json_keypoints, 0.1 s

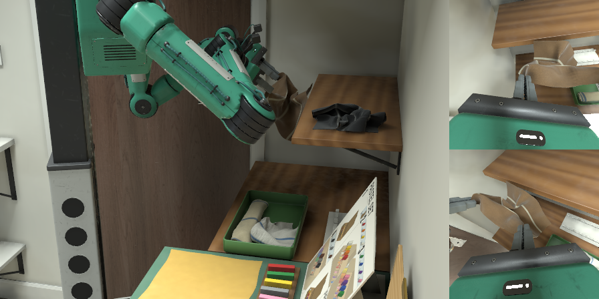R 479 6 1155, 73 24 -64, 31 -95 0, 2. L 541 182 1150, 75 -26 -61, -50 -83 -26, 3. Base. Camera 113 -1744 1629, 12 93 -35, 99 -13 -1
{"right": {"points": [391.3, -22.6, 1231.2, 475.7, 16.7, 1154.7, 482.5, -4.1, 1154.6]}, "left": {"points": [450.9, 213.4, 1223.0, 535.1, 172.4, 1147.1, 546.5, 191.5, 1153.0]}, "base": [0.0, 0.0, 0.000]}

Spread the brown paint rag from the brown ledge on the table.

{"right": {"points": [384.0, -20.2, 1207.5, 470.1, 18.8, 1132.7, 476.9, -3.2, 1132.6]}, "left": {"points": [445.3, 216.2, 1199.6, 530.8, 175.3, 1125.0, 542.1, 194.5, 1131.0]}, "base": [0.0, 0.1, 0.000]}
